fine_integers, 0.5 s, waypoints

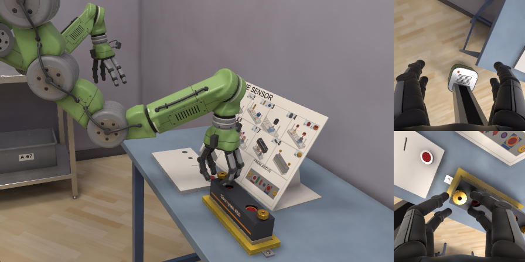R 504 -356 94, 0 0 -100, 46 -89 0, 39, tips 18 -27 146, 18 28 147, -18 24 147, -18 -24 147. L 406 337 192, 19 -10 -98, 28 -95 15, 126, tips 18 74 147, 18 -74 147, -18 -74 147, -18 74 147. Base. Camera -13 -1125 598, 46 80 -38, 88 -47 6
50445,-35645,9406,30513,7474,14,3885,1825,-2686,14639,1842,2799,14673,-1842,2428,14658,-1842,-2416,14661,40626,33708,19153,29684,4510,2638,12610,1842,7401,14657,1842,-7408,14653,-1842,-7408,14653,-1842,7409,14653,0,0,0

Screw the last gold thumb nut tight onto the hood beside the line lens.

51950,-34954,9694,26783,16439,-19,3417,1815,-2558,14615,1842,2523,14629,-1842,2499,14655,-1842,-2484,14633,40633,33686,19152,29679,4510,2627,12610,1842,7401,14657,1842,-7410,14652,-1842,-7410,14652,-1842,7409,14652,3,-7,-3
